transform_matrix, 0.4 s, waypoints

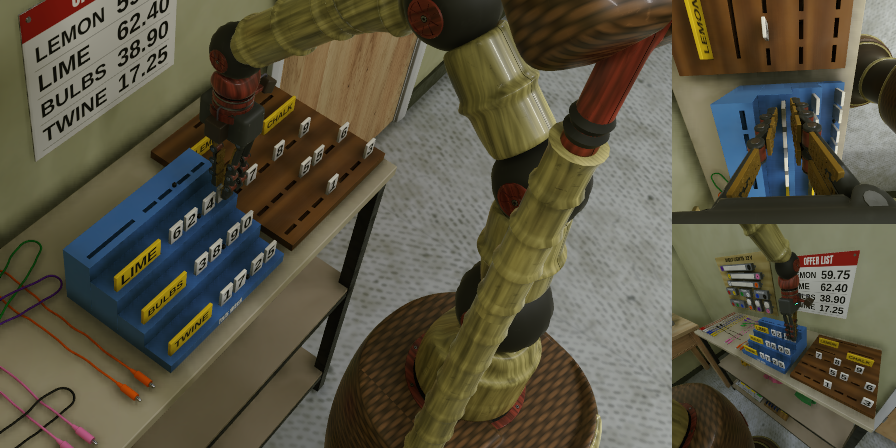R 543 52 136, -1 0 -100, -98 -22 1, 18. Camera -227 766 1302, 39 -52 -76, -66 -73 17
matrix: 0.221 -0.975 -0.010 0.543 -0.975 -0.221 -0.004 0.052 0.002 0.010 -1.000 0.136; gripper: 0.018

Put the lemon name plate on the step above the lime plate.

matrix: 0.222 -0.975 -0.001 0.574 -0.975 -0.222 0.002 0.022 -0.002 0.001 -1.000 0.159
